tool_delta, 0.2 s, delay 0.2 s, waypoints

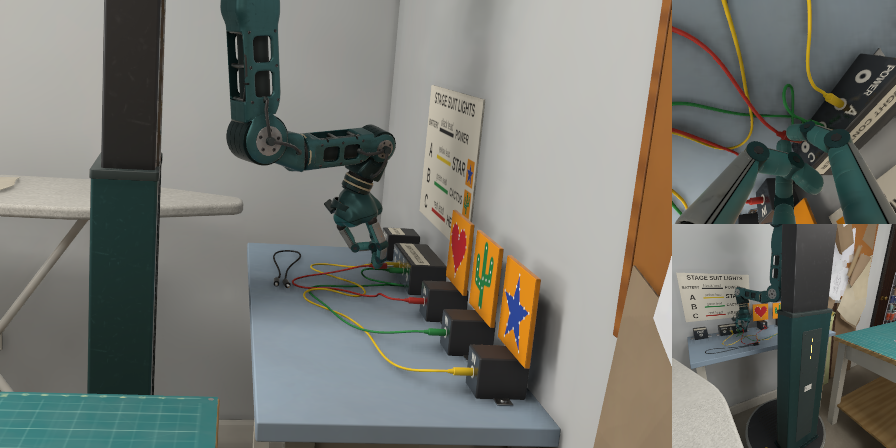R 108 440 1714, 36 93 5, 93 -36 11, 19, tips 0 29 104, 11 6 150, -10 6 149. Base. Camera 491, 2 21 98, 100 -7 0

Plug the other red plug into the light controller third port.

R499506505500500500486t500500500i485491489m515491489 B499500500
